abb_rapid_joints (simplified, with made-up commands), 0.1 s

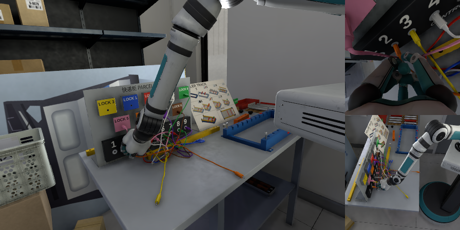R joints -53 63 89 56 -25 147, 571 521 53, 67 29 -68, -62 -27 -73, 25, tips 0 17 122, 6 -2 146, -15 -21 75, 13 -15 97, -9 1 147. Torso joints 765. Base. Camera -130 504 386, 94 -23 -27, -26 -96 -7
MoveAbsJ [-52.5,62.5,88.6,56.4,-25.2,147.2], v10, fine, tool0;
g_MoveTo 25.1;
Set_thumb [0.0,16.5,121.8];
Set_index [6.5,-1.8,146.2];
Set_middle [-14.9,-21.1,75.0];
Set_ring [12.7,-14.6,97.3];
Set_little [-8.9,0.9,147.0];
Set_torso [765.0];
Set_base [0.0,0.0,0.0];

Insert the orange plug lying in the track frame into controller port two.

MoveAbsJ [-52.5,62.6,88.4,56.7,-25.0,146.6], v20, fine, tool0;
g_MoveTo 32.3;
Set_thumb [0.0,27.6,103.2];
Set_index [-9.5,-1.0,136.5];
Set_middle [-13.1,-18.1,89.7];
Set_ring [12.0,-16.8,93.2];
Set_little [0.5,6.8,140.6];
Set_base [-0.1,-0.1,0.0];
